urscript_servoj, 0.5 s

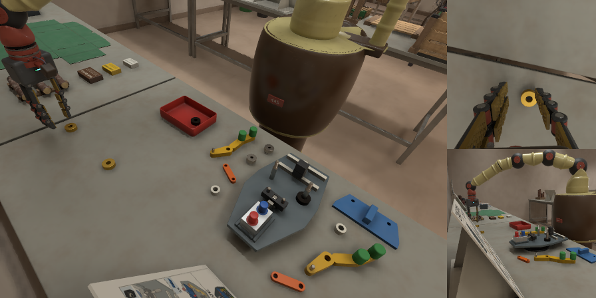R joints 33 71 11 38 1 59 47, 724 -450 52, 1 0 -100, -99 -17 -1, 45. Torso joints 273. Base. Camera 888 255 504, -60 -39 -70, -61 79 8
servoj([0.5793, 1.2420, 0.1942, 0.6561, 0.0108, 1.0378, 0.8187])
rq_move(168)
set_torso([0.273])
set_base([0.000, 0.000, 0.0000])

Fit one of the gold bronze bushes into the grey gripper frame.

servoj([0.5793, 1.2623, 0.1833, 0.6377, 0.0107, 1.0500, 0.8188])
